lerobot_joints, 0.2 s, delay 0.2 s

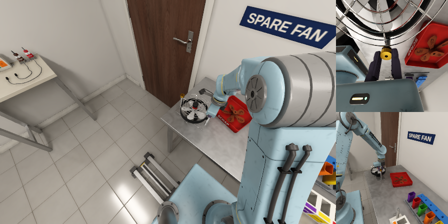R joints -55 29 -21 110 2 50 94, 418 301 130, 0 1 -100, 99 15 0, 23. Torso joints 485. Camera -8 233 661, 42 38 -83, 67 -74 0
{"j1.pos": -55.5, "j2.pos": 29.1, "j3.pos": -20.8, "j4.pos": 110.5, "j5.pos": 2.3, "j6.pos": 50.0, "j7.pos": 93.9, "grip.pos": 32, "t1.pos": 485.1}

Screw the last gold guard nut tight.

{"j1.pos": -56.9, "j2.pos": 29.4, "j3.pos": -23.1, "j4.pos": 110.5, "j5.pos": 3.8, "j6.pos": 50.2, "j7.pos": 99.9, "grip.pos": 0, "t1.pos": 485.1}
